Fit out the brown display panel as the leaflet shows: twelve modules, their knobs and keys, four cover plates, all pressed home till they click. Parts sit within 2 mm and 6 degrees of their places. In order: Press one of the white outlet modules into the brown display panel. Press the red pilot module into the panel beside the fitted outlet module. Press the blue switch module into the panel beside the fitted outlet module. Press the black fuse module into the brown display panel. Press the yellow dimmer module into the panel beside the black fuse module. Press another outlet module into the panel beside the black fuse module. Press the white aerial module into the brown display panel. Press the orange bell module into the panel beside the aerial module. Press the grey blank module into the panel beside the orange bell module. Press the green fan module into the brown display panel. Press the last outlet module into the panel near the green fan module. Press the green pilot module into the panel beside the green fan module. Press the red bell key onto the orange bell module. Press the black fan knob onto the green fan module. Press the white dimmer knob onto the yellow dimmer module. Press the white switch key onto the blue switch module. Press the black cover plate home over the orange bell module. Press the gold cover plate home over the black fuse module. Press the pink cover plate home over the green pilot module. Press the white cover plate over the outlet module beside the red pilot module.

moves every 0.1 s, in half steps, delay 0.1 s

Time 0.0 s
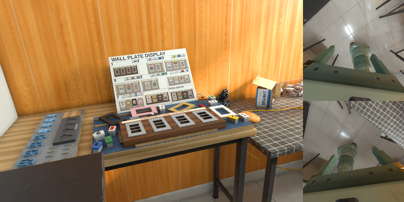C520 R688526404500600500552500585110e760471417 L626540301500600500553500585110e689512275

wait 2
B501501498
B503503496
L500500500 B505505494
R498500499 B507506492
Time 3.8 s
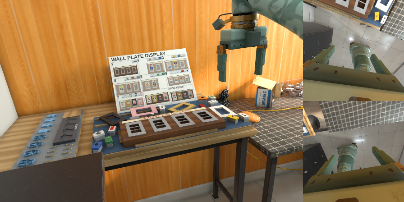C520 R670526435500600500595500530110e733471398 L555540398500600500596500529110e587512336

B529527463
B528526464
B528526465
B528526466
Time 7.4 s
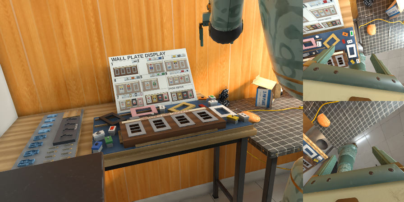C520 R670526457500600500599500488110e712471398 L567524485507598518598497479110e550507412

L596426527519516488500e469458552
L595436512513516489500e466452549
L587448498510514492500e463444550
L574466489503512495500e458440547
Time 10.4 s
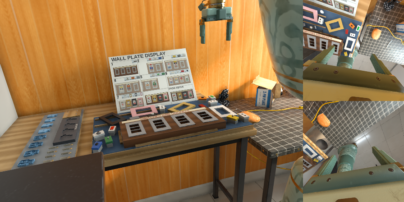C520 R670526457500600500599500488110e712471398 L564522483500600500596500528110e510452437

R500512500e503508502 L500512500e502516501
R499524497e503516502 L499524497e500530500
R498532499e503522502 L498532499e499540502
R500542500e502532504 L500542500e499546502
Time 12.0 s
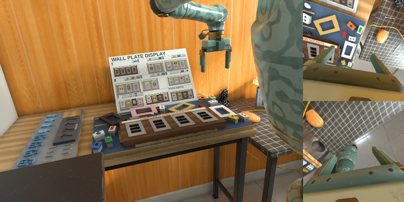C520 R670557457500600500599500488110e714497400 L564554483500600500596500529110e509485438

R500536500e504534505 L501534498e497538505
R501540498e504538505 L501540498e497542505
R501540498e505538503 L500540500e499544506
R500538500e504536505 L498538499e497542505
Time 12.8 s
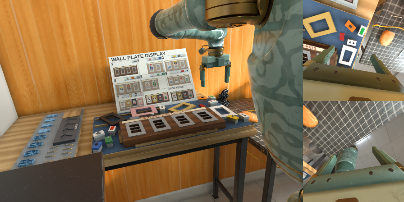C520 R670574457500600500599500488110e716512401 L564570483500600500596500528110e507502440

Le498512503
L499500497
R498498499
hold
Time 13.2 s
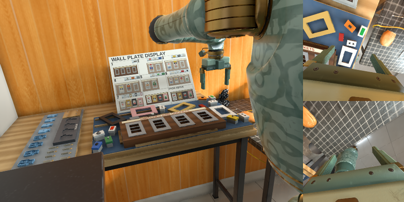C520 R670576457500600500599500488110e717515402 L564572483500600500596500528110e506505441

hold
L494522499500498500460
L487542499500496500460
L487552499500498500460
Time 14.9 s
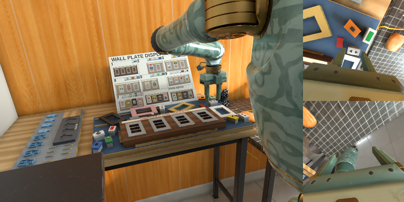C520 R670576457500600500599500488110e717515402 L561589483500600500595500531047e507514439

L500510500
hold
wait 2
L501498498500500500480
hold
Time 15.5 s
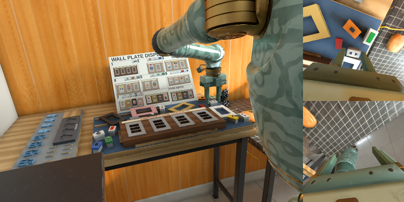C520 R670576457500600500599500488110e717515402 L561591483500600500595500531047e508516439

hold
L498500499
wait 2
L491490495
L479474485
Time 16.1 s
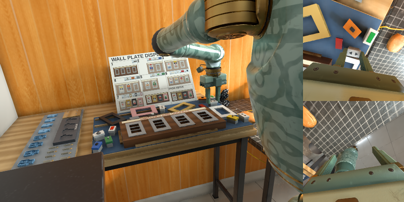C520 R670576457500600500599500488110e717515402 L561591483500600500595500531038e508516439

L454462468500502500500
L426462449
L405468436500502500500
L397474431
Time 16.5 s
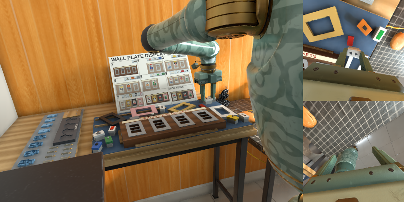C520 R670576457500600500599500488110e717515402 L552584477500600501595500530038e496511434

L395478430497502501500
L395480430497504501500
L394482428
L396484429499502502500
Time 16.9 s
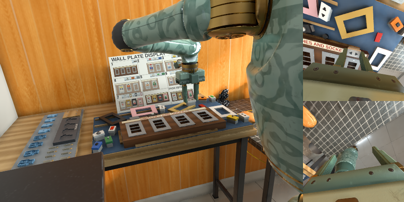C520 R670576457500600500599500488110e717515402 L530579462500600501596499528038e476506417

L396486429499502502500
L395486430
L393488429497502501500
L393490429497504501500
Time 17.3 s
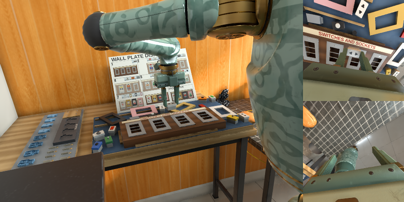C520 R670576457500600500599500488110e717515402 L507576447500600501596500527038e463501393

L395492430
L398494432499502502500
L414500442e500486414
L435506457500502500500e503494437
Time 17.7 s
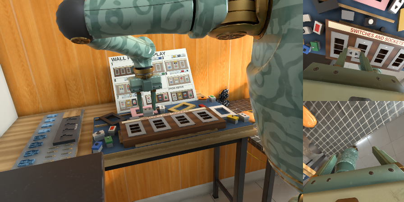C520 R670576457500600500599500488110e717515402 L484575432500600500597500524038e460494369

L460512474
L484516488
L497516498
L500512500
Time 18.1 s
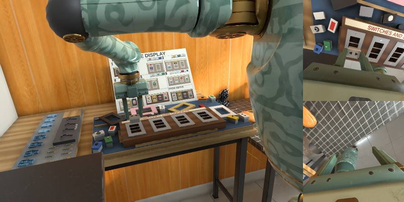C520 R670576457500600500599500488110e717515402 L475577425500600500597500523038e460493361

L500508500
hold
hold
hold
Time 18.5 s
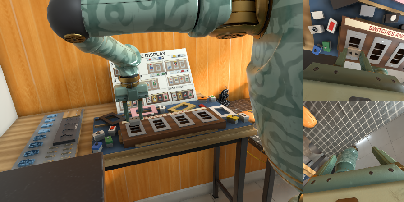C520 R670576457500600500599500488110e717515402 L475579425500600500597500524038e460493362

L500508500
L497514501
L497514501
L499514502
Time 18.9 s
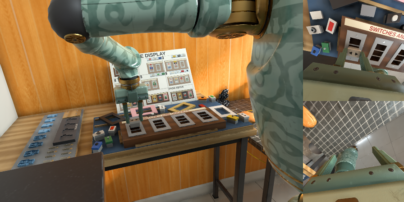C520 R670576457500600500599500488110e717515402 L475581426500600500597500524038e460494363

L500514500
L499514497
L501514498
L501512498
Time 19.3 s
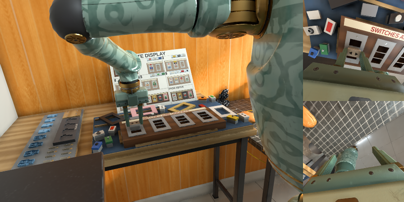C520 R670576457500600500599500488110e717515402 L474584426500600500597500524038e460494364

L501508498
hold
hold
hold
L501510498
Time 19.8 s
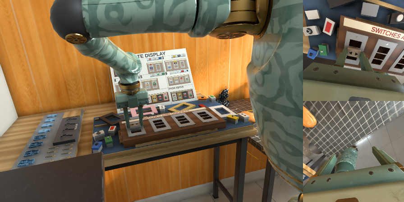C520 R670576457500600500599500488110e717515402 L475585426500600500597500524038e460494365

L501520498
L501526498
L501530498501500498500
L501524498
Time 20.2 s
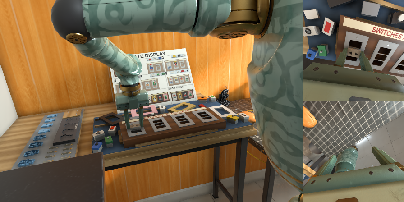C520 R671576457500600500599500488110e717515402 L475587426499600501597500524038e460494366

hold
L499516497
L499506497
L501504498
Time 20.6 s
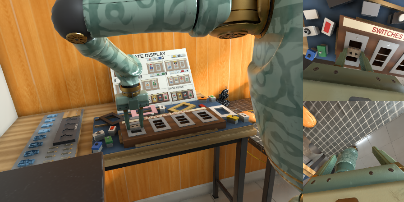C520 R671576457500600500599500488110e717515402 L474587426499600501597500524038e460494366

hold
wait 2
L500500500500500500500
hold
hold
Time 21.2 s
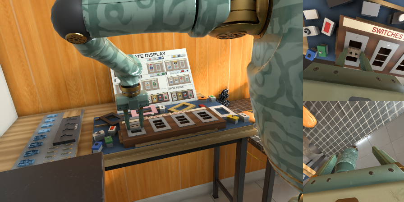C520 R670576457500600500599500488110e717515402 L474587426499600501597500524038e460494366

hold
L500500500500500500510
L500502500
L501502498498500499500
L499502497
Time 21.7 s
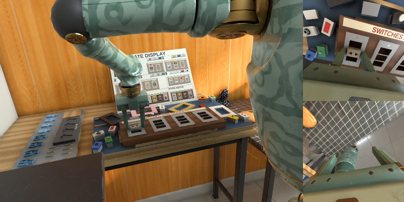C520 R670576457500600500599500488110e717515402 L474587426499600501597500524048e460494366

hold
L501500498
L501496498
L500476500500498500500
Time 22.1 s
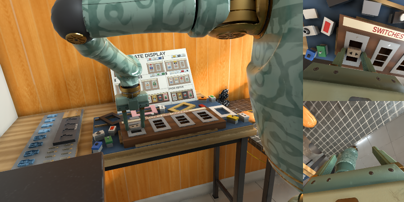C520 R670576457500600500599500488110e717515402 L475588426500600501597500524048e460494366

L496454502500494500500
L485456505500474500500
L472474509500452500500
L462490512500440500500
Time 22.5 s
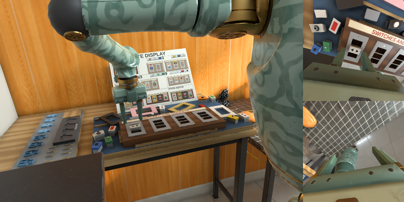C520 R670576457500600500599500488110e717515402 L472580426500600501593500537048e460493363

L460496513500438500500e500504504
L462500512500436500500e499506509
L462500512500436500500e499504509
L461504511500438500500
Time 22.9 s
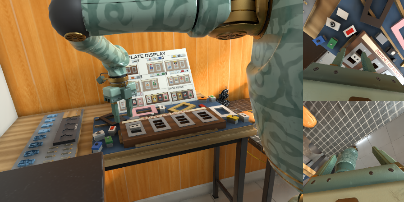C520 R670576457500600500599500488110e717515402 L464579429500600500566500575048e460493364

L461506511502438501500
L462508512502436501500
L465512512500440500500
L471516510500450500500
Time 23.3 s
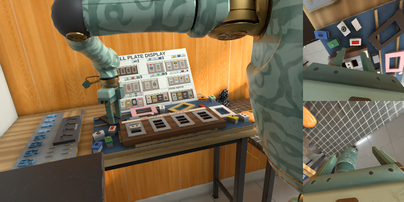C520 R670576457500600500599500488110e717515402 L456581432500600501524499597048e460493367

L477520507500464500500
L486518503500480500500
L496514500
L499510497
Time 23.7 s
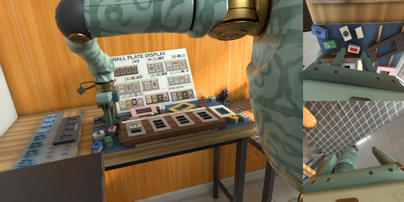C520 R670576457500600500599500488110e717515402 L451585434501600500501500600048e460494371

L500506500
hold
hold
hold
L502512501
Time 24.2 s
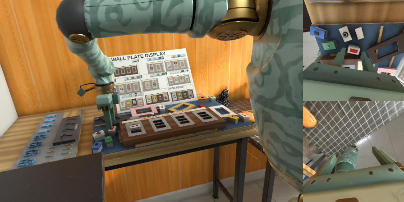C520 R670576457500600500599500488110e717515402 L451586434500600500501500600048e460495371

L502524501501500503500
L502526501
L500518500
L500508500
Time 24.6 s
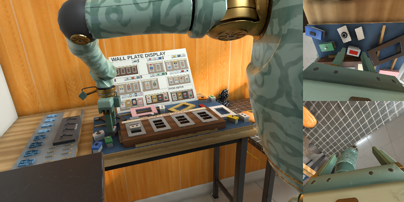C520 R670576457500600500599500488110e717515402 L452590434499600501501499600048e460495374

L500502500
hold
hold
L501500498500500500479
hold
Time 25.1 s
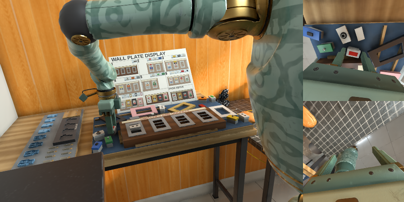C520 R670576457500600500599500488110e717515402 L452591434499600501501499600048e460496374

hold
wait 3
L500494500
L500470500501502498500
L503446499501508498500
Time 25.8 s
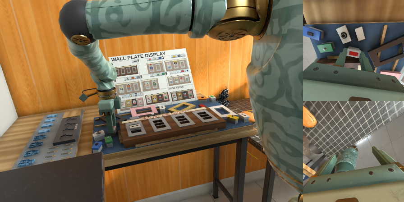C520 R670576457500600500599500488110e717515402 L452591434499600501501499600038e460496374

L516442496498528499500e499494467
L530454497498550499500
L536468498500562500500
L535480495500564500500
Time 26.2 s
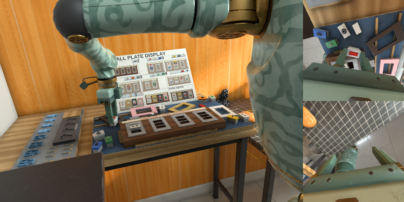C520 R670576457500600500599500488110e717515402 L455580433500600501522499598038e460494368

L535486495500564500500
L537490496498562499500
L537492496498562499500
L535494495500564500500
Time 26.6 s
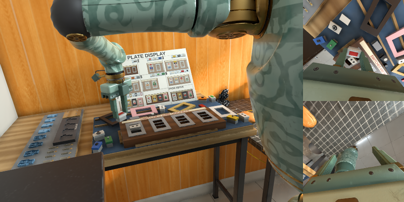C520 R670576457500600500599500488110e717515402 L463577433500600501565500576038e460493366

L535498495500562500500e500506493
L535504495500558500500
L527510498501548498500
L518514497499534497500
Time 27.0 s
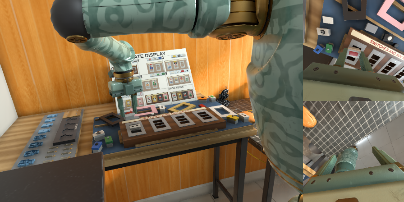C520 R670576457500600500599500488110e717515402 L471576432500600501592500539038e460494366

L510516499500518500500
L503516499
L501514498
L501510498
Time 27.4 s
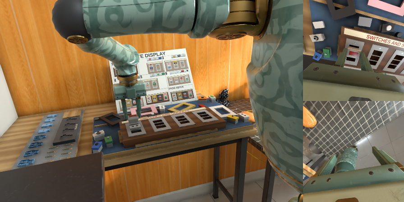C520 R670576457500600500599500488110e717515402 L473580432500600501597500523038e460494367

L500506500
L500504500
hold
hold
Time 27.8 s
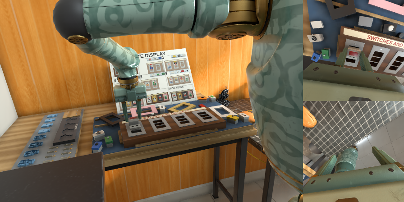C520 R670576457500600500599500488110e717515402 L473582432500600501597500524038e460494368

hold
L501500498
L501502498
L501508498498498499500
L501512498
L500514500500500500500
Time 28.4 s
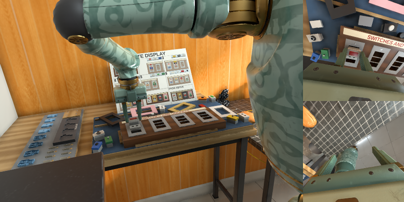C520 R670576457500600500599500488110e717515402 L473583432500600500597500524038e460495369

L501512498
hold
L499506497
hold
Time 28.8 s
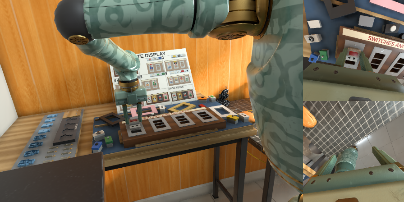C520 R670576457500600500599500488110e717515402 L473584432500600501597500524038e460495369

hold
L501514498
L499522497
L499526497
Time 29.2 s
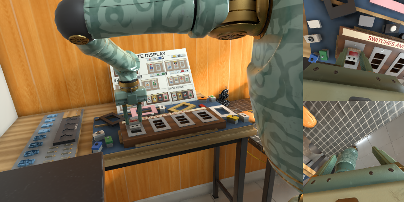C520 R670576457500600500599500488110e717515402 L473585432500600501597500524038e460495370

L500528496
L500530496
L499524497
L499512497
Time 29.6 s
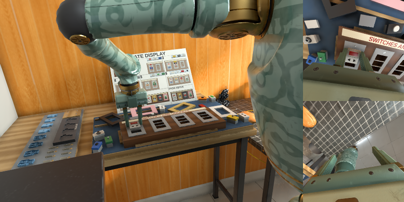C520 R671576457500600500599500488110e717515402 L473587432499600501597500524038e460495371

L499502497
L499500497
hold
hold
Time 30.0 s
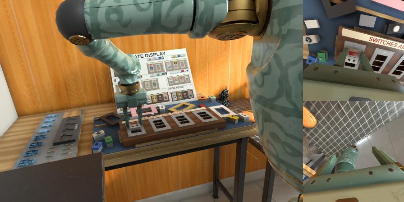C520 R670576457500600500599500488110e717515402 L473587432500600501597500524038e460495371

hold
L501500498499500497510
hold
hold
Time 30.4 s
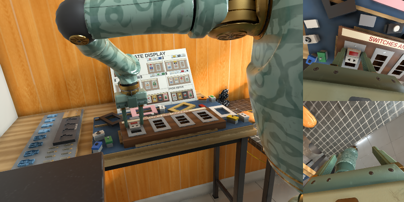C520 R670576457500600500599500488110e717515402 L473587432500600501597499524048e460495371

hold
hold
L500498500
L500492500
L499472497
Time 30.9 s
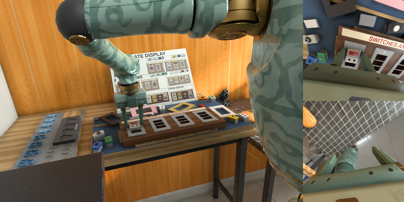C520 R670576457500600500599500488110e717515402 L473587432501600501597499524048e460495371

L496456495499494502500
L478462482499474502500e501494463
L459478466500454500500
L451490457500444500500
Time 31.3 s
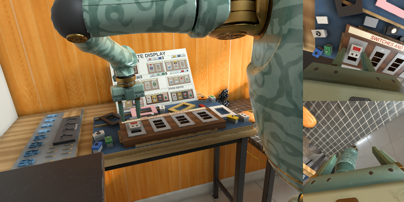C520 R670576457500600500599500488110e717515402 L470580429500600501593500537048e460494366

L449498453500442500500
L449502456500442500500e506490462
L448504455500442500500e507494460
L448508455500440500500
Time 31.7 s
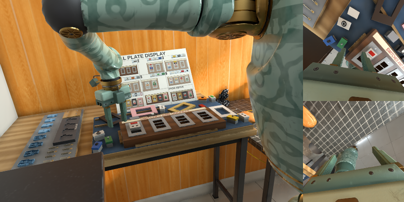C520 R670576457500600500599500488110e717515402 L459579419501600501569499573048e461491356

L448510455500442500500
L449512456499444502500
L455514459499446502500e505498480
L464518467500458500500
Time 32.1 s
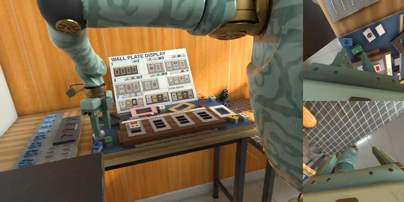C520 R670576457500600500599500488110e717515402 L448582410500600500532500595048e462489350

L474520477500470500500
L486518489500484500500
L497514498
L502508501
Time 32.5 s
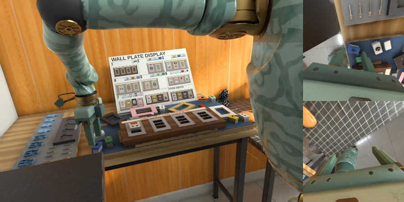C520 R670576457500600500599500488110e717515402 L443586406501600501513499599048e463490349

L501504498
hold
L500500500
hold
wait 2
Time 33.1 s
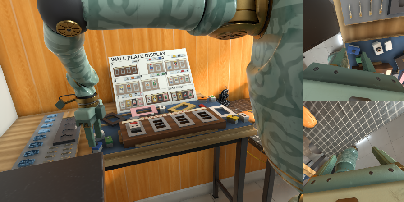C520 R670576457500600500599500488110e717515402 L443587406500600501513499599048e462490350

L500510500
L502518501
L502518501
L500514500
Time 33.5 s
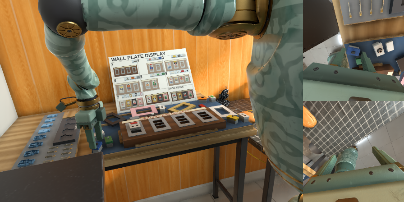C520 R670576457500600500599500488110e717515402 L443590406500600500513499599048e462491351

hold
hold
hold
L501500498500500500479
hold
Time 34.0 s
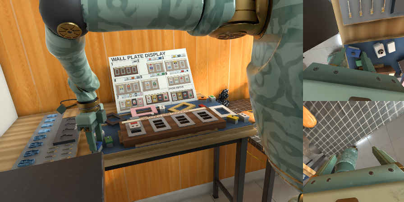C520 R670576457500600500599500488110e717515402 L443591406500600501513499599048e462491352

hold
hold
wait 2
L500486500
L500460500
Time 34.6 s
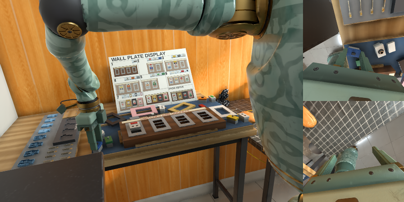C520 R670576457500600500599500488110e717515402 L443591406500600500513500599038e462491352

L511440504500512500500e508482475
L532436512500534500500e509486473
L548446521500550500500e506492482
L555466526500558500500e501496498
